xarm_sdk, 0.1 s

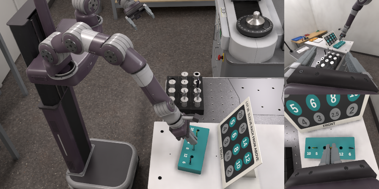R 623 -319 95, 50 3 -86, 5 -100 0, 6. L 331 222 311, 63 -77 -14, -76 -56 -33, 94. Camera 646 -1105 1124, -19 69 -70, 98 19 -8
right.set_servo_cartesian([622.7, -319.0, 94.6, -179.9, -30.2, 3.0])
right.set_gripper_position(58)
left.set_servo_cartesian([330.6, 222.3, 311.5, -112.5, -69.2, -119.6])
left.set_gripper_position(850)

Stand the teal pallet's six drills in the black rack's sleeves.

right.set_servo_cartesian([619.8, -304.1, 123.8, -179.2, -29.9, 3.6])
right.set_gripper_position(0)
left.set_servo_cartesian([330.3, 222.3, 311.6, -112.4, -69.1, -119.6])
